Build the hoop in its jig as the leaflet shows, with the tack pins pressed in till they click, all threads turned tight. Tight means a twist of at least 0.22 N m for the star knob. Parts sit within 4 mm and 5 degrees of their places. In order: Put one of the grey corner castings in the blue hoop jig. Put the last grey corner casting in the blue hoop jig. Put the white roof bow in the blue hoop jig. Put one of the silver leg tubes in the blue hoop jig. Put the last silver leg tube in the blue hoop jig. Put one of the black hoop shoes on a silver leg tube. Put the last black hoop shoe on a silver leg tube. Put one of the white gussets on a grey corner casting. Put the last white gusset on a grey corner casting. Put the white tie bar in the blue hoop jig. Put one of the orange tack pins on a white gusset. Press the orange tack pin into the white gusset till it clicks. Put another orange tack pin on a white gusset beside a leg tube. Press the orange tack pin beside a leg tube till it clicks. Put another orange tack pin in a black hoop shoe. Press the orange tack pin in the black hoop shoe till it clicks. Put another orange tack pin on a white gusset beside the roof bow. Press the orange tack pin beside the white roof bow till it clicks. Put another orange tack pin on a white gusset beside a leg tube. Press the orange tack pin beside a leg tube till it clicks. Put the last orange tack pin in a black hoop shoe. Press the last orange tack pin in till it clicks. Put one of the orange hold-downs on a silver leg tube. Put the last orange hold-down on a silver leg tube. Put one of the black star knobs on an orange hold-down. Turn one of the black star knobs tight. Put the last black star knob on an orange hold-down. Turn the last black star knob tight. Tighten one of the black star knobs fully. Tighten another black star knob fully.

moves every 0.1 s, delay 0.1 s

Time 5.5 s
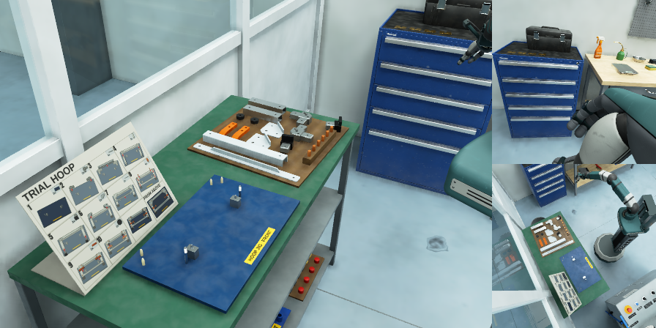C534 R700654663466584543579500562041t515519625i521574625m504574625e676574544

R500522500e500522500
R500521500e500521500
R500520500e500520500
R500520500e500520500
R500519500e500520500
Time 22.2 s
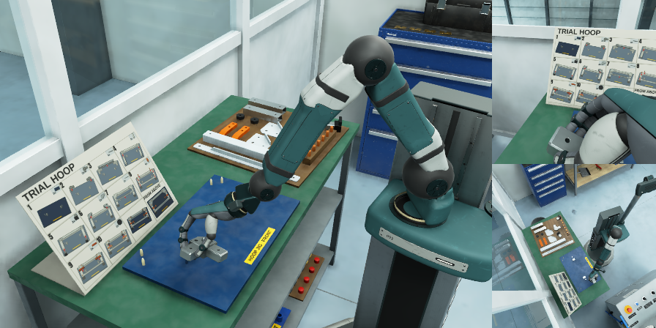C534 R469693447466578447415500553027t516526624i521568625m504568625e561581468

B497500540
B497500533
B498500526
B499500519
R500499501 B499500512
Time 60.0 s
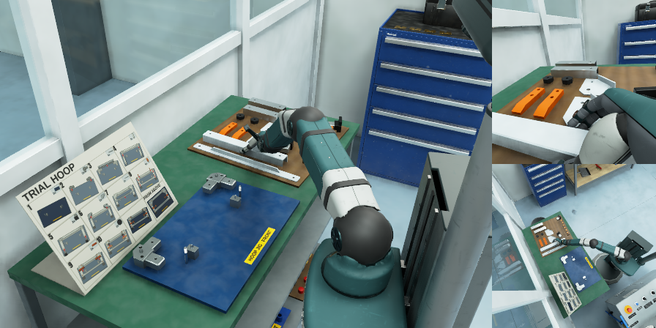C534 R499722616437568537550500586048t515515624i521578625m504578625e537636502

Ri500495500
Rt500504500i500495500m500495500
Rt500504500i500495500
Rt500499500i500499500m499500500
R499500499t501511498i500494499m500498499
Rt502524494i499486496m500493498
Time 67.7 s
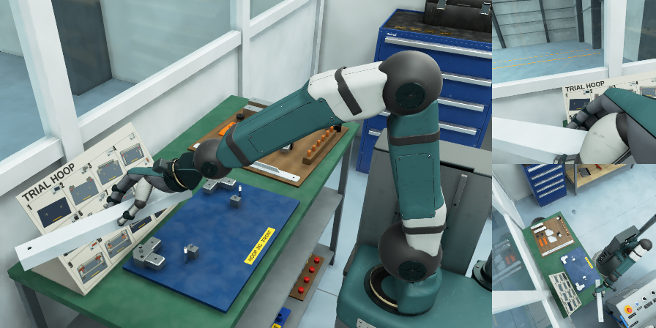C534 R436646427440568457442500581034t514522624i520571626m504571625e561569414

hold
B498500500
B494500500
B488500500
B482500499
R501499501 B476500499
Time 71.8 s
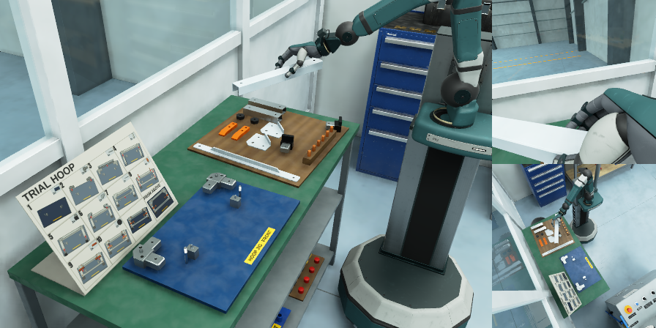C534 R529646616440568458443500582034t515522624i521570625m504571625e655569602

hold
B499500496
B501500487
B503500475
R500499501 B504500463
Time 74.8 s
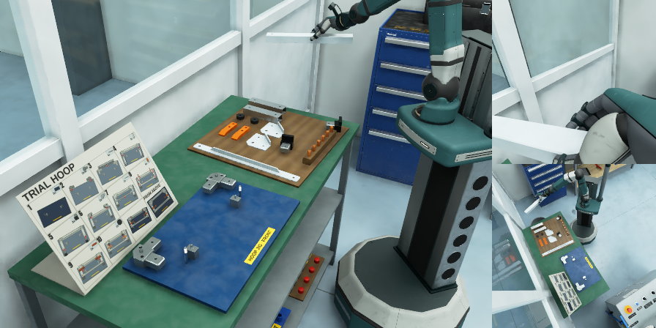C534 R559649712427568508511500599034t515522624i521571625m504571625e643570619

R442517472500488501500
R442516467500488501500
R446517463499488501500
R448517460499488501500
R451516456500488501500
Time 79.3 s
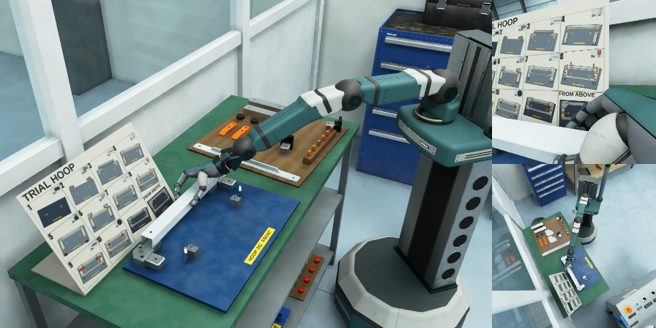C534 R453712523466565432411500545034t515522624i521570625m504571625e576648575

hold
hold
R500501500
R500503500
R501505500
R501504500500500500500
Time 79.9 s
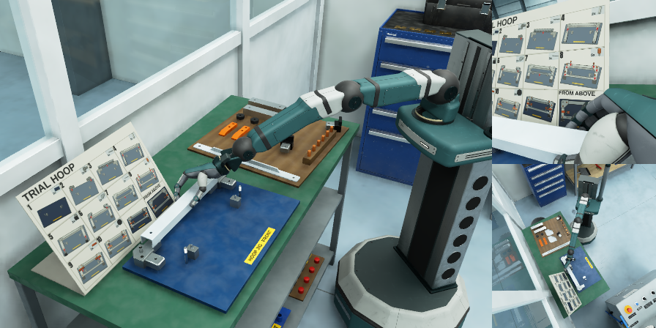C534 R453713523466565432411500545034t515522624i521570625m504571625e576650575

R501504500
R500504500
R500504500
R500504500
R500504500
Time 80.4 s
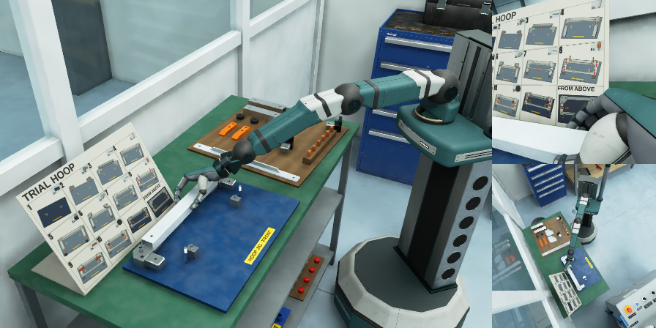C534 R453716523466565432411500545034t515522624i521570625m504571625e576652574

R500505500
R500504500
R501504500
R501504500500500500500
R500505500
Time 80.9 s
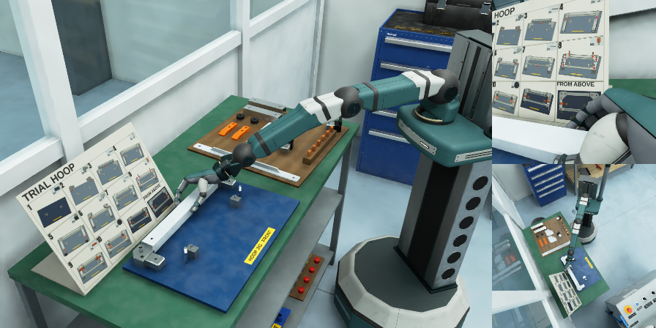C534 R453718523466565432411500545034t515522624i521570625m504571625e576654574

R500505500
R500504500
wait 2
Rt503524493i499484495m501492497
Rt501508499i500494499m500497500
Rt500499500i500501500m500501500
Rt500497500i500503500m500503500
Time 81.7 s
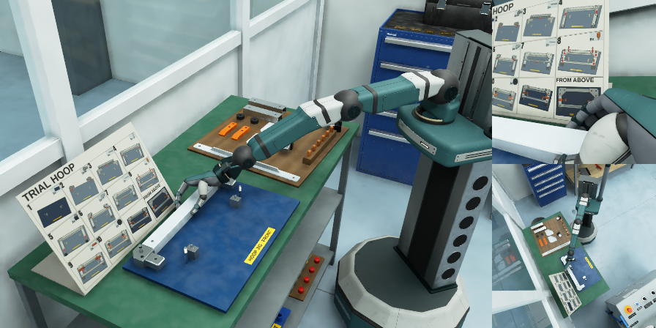C534 R453720523466565432411501545035t515522624i521571625m504572625e576657575

Rt500496500i500505500m500505500
R500501500t500493500i500508500m500508500
Rt500495500i500505500m500505500
Rt500498500m500502500
R500498500
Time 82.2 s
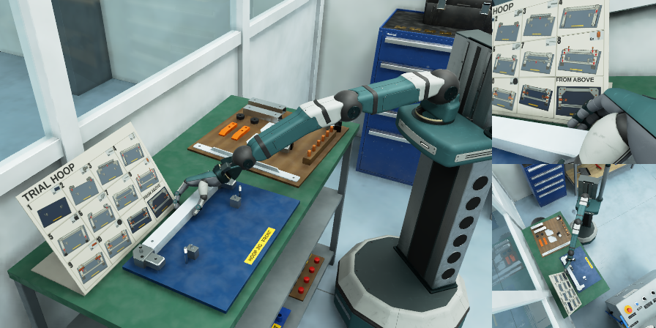C534 R453720523466565432411500545050t515515624i521579626m504579626e576658575

R500490500
R500480500
R501466500501500500500
R502459500503498500500
R506463500511493502500
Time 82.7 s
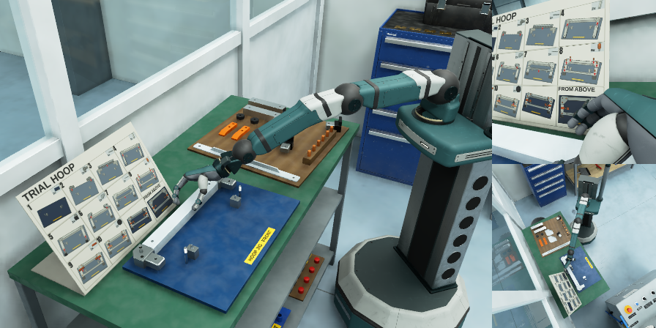C534 R453713523466565432411500545049t515515624i521579626m504579626e576649574

R511475499519488504500
R513488498523484506500
R514496498524483506500
R515500498524483506500
R515500498524482506500
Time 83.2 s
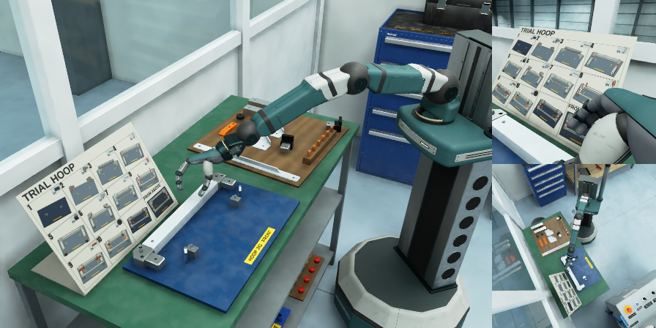C534 R459702524473583451404480518049t515515624i521579626m504579626e579632574

R515499498524482506500
R515500498524482506500
R515501498524482506500
R515501498524481506500
R515502498523481506500
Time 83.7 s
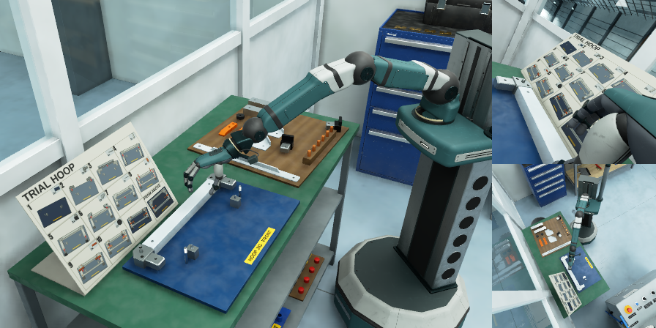C534 R467703524473595482408469475049t515515624i521579626m504579626e582624573

R515501498523481506500
R516502498523481506500
R516501499522481507500
R516502500522481507500
R516502500522481507500
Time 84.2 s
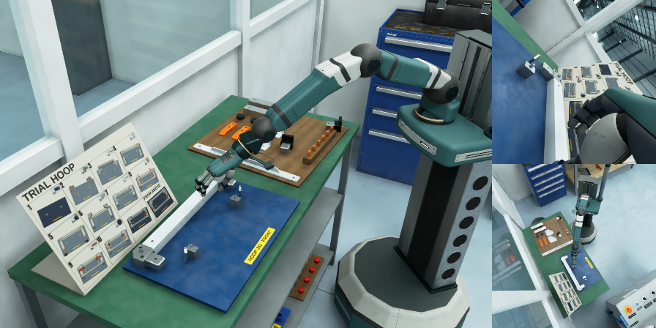C534 R474703525463593508425475438049t515515624i521579626m504579626e584619572

R516503499522480507500
R515503500522480507500
R515503501522480507500
R516503501521481507500
R514503501518483506500
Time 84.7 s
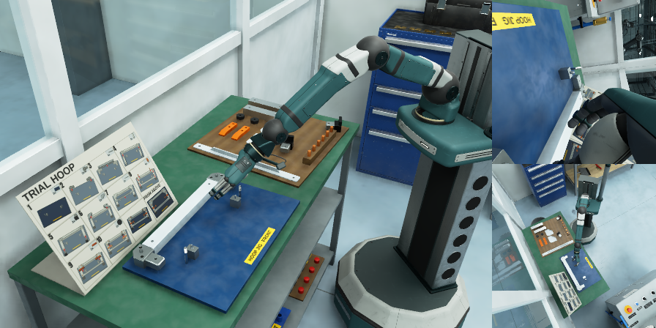C534 R482704526444579526455497411049t515515624i521579626m504579626e588613570

R510502501514487504500
R505501501508493502500
R502500501
hold
R500500500500500500500
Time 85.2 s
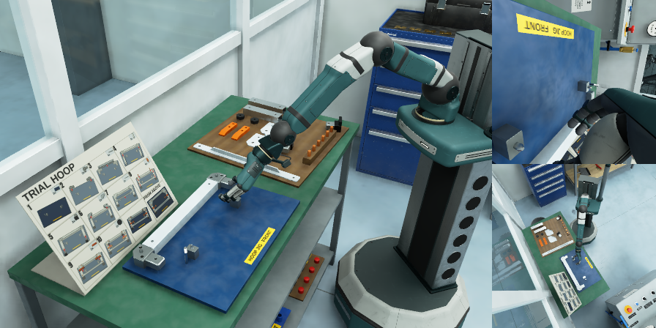C534 R486705526433569529473514405049t515515624i521579626m504579626e590610570

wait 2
B499500505
B498500515
B497500527
R501499498 B495500539
B494500549
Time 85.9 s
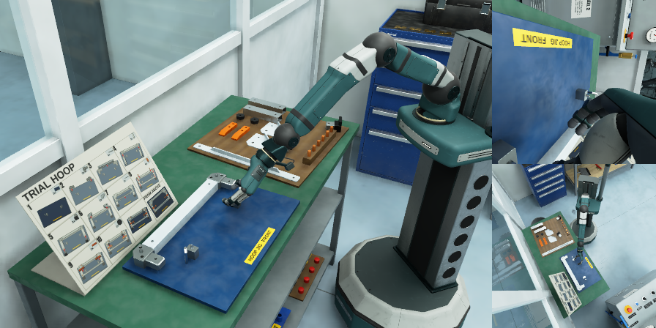C534 R490705519432569527476514404049t515515624i521579626m504579626e592610567

R501499499 B493500558
B492500565
B491499572
R501500500 B490499578
B490499581
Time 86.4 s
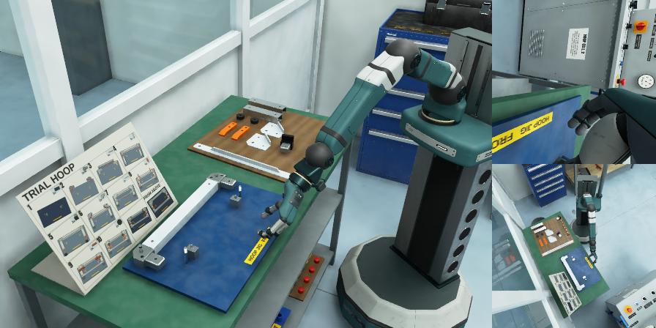C534 R516705484428569512497514401049t515515624i521579626m504579626e606610552

R501500500 B489499582
B489499582
B490499581
B491499578
B491499573
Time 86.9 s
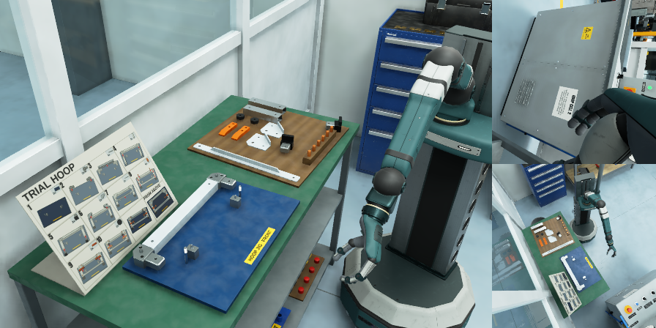C534 R564705446428569490526514405049t515515624i521579626m504579626e630610538

B491499566
B492500558
R499500500 B494500549
B495500539
B497500529
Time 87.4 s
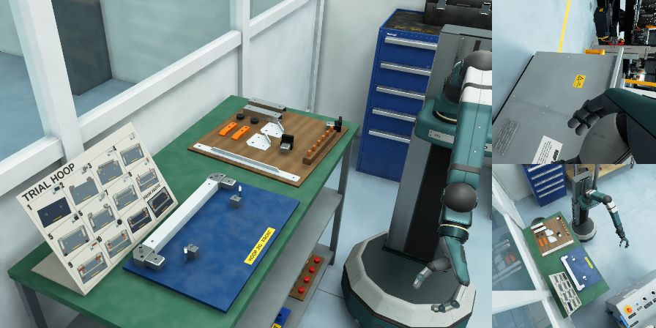C534 R610705427432569473549514414049t515515624i521579626m504579626e653610532

R500500500 B498500517
R498500500
hold
hold
hold
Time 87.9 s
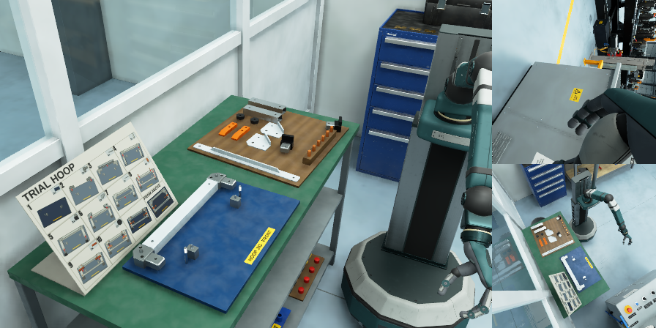C534 R618705425434569470552514416049t515515624i521579626m504579626e655610532

R500500500
B497500500
B490500500
B481500500
B472500500
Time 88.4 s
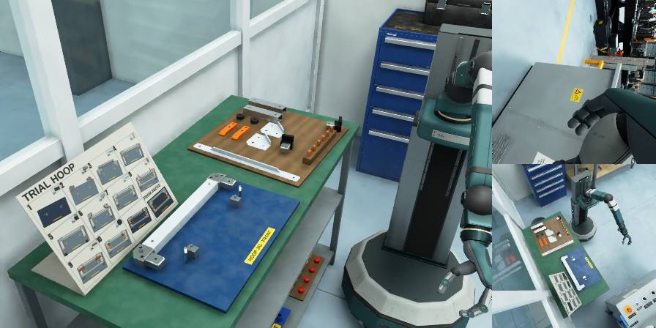C534 R619705428434569470552514416049t515515624i521579626m504579626e657610535

B464500499
B456500499
B449500499
B442500499
B437500499
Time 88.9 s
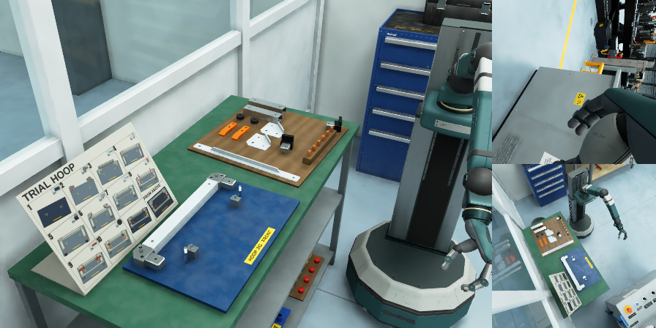C534 R628705450434569471552514416049t515515624i521579626m504579626e666610557

B432500499
B430500499
B427500498
B427500498
B427500498
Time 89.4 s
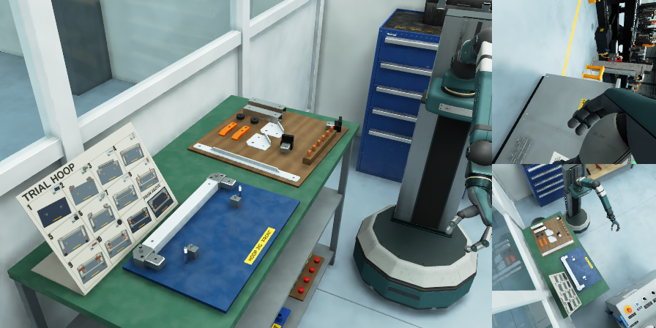C534 R641705480433569471552514416049t515515624i521579626m504579626e678610583

B429500499
B432500499
B436500499
B442500499
B447500499
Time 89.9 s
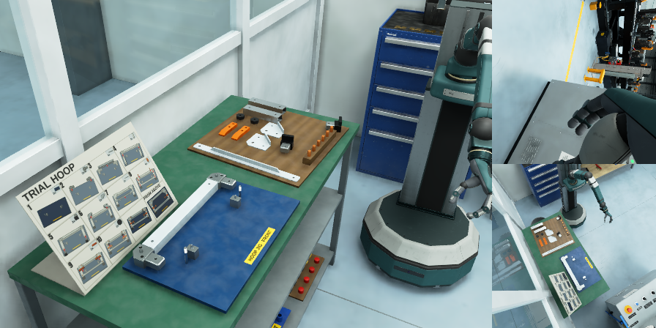C534 R657705516433569471551514415049t515515624i521579626m504579626e695610622

B454500499
B462500499
B471500499
B479500499
B488500500
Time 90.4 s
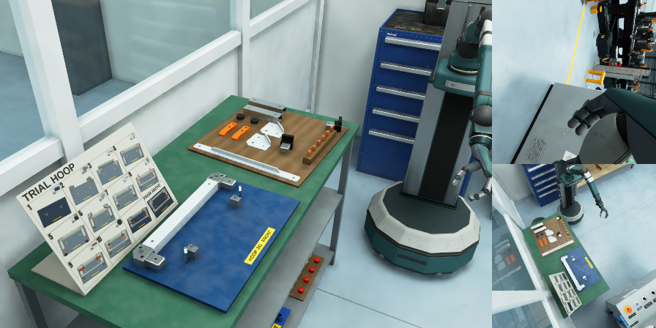C534 R664705533433569471551514415049t515515624i521579626m504579626e703610639

B496500499
B500500493
B502500483
B503500473
R499500501 B504500464
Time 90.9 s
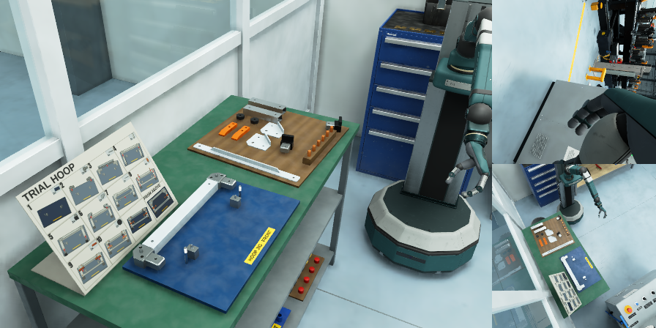C534 R656705536432569474547514413049t515515624i521579626m504579626e699610640

R499500500 B504500456
B504500447
R499499501 B505500439
B506500432
R499501500 B506500427
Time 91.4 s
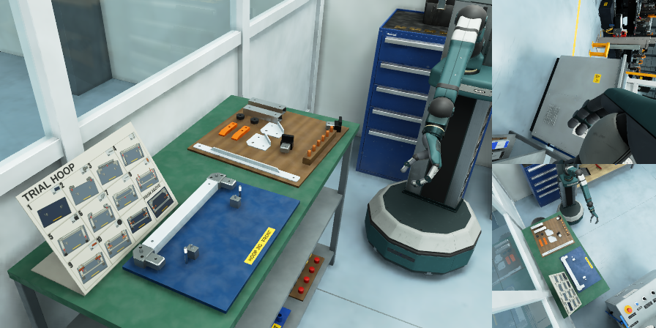C534 R623705550428568486531514406049t515515624i521579626m504579626e687610645

R499500500 B506500422
B507500419
B508500416
B507500415
R500500501 B507500414
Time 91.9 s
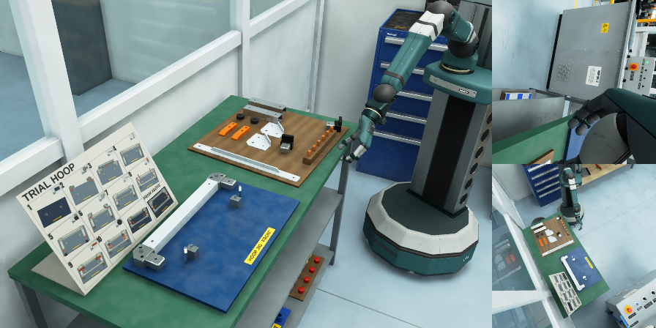C534 R571705590428569510500514401049t515515624i521579626m504579626e660610661

B507500416
B507500417
B507500420
B507500425
R500500500 B506500430
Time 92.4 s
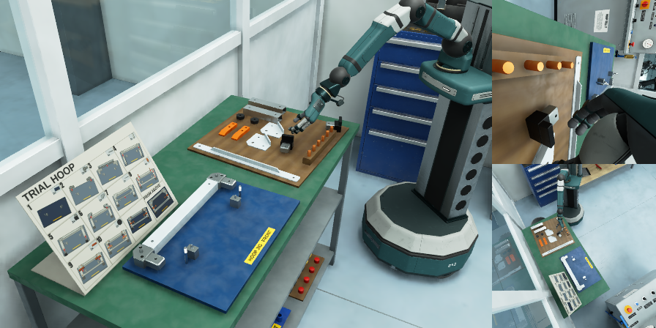C534 R538705639434569530472514405049t515515624i521579626m504579626e643610681

B505500436
B505500443
R500499500 B505500452
R500500499 B504500460
B503500469
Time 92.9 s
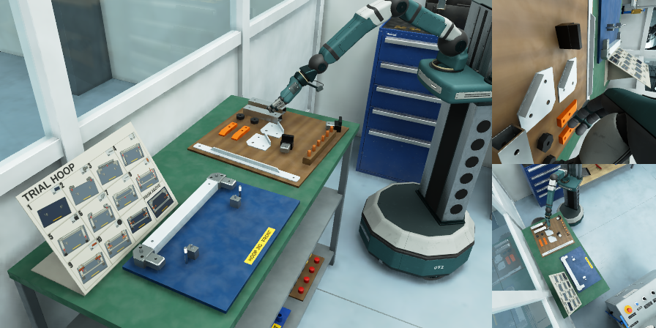C534 R524705676441569542454514413049t515515624i521579626m504579626e635610697

B502500479
B501500489
R501500499
R501499499
hold
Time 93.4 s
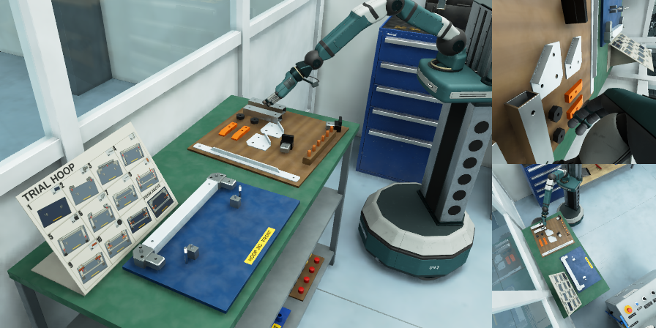C534 R522705684443569545450514414049t515515624i521579626m504579626e634610701

hold
hold
R500508500
R499517499
R499527499
R500531500
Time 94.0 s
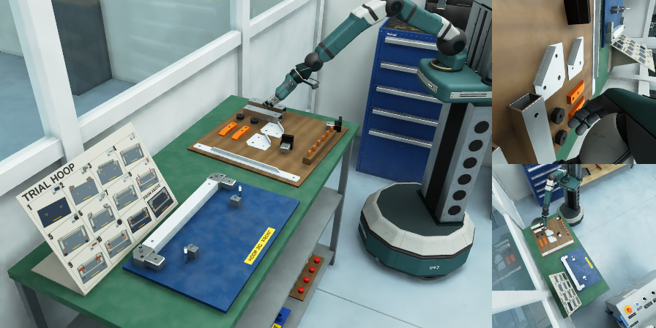C534 R522709684443569545450514414049t515515624i521579626m504579626e632614700

R500528500
R500521501
R500514501
R500509500
hold
